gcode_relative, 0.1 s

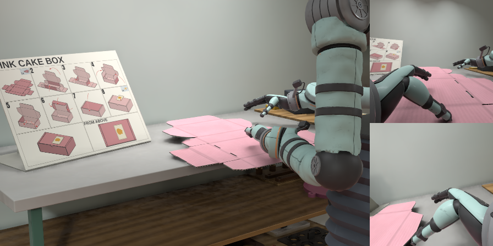R 657 -90 56, 22 89 -40, 98 -17 14, 81, tips 13 -11 103, 18 89 104, 4 90 105. L 401 93 26, 48 -70 -52, -86 -28 -42, 81, tips 13 11 103, 18 -89 104, 3 -89 106. Base. Camera -718 1144 385, 81 -56 -20, -57 -82 -2

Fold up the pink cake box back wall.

T1 G91 G1 X-0.1 Y0.8 Z-0.3
T2 G91 G1 X0.1 Y0.4 Z-5.8 A0.0 B-0.3 C0.0 S80.6
